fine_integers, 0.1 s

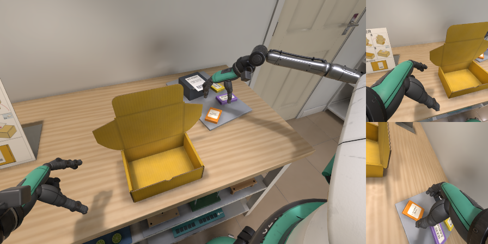R 510 -341 132, -1 0 -100, 89 45 -1, 82, tips 15 -3 125, 21 93 126, 4 95 125, -12 97 122, -28 98 106. L 455 219 187, -7 -57 -82, -97 24 -8, 96, tips 15 12 123, 24 -106 124, 6 -107 125, -10 -40 66, -21 -39 60. Base. Camera 152 179 614, 51 -48 -72, -66 -75 3
50976,-34059,13244,-16388,-26699,71,8187,1513,-268,12485,2111,9348,12578,406,9490,12529,-1238,9662,12153,-2794,9761,10585,45487,21937,18676,16030,-21121,5925,9600,1492,1235,12296,2358,-10575,12430,584,-10660,12550,-957,-3970,6617,-2111,-3890,6013,0,0,0

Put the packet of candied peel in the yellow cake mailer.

51253,-34377,11411,-16389,-26699,72,7994,1513,-268,12385,2111,9648,12578,406,9590,12529,-1243,9640,12156,-2802,9769,10620,45487,21941,18676,16030,-21120,5927,9600,1496,1235,12300,2376,-10613,12378,590,-10678,12547,-959,-3967,6691,-2079,-3850,6032,1,2,-1
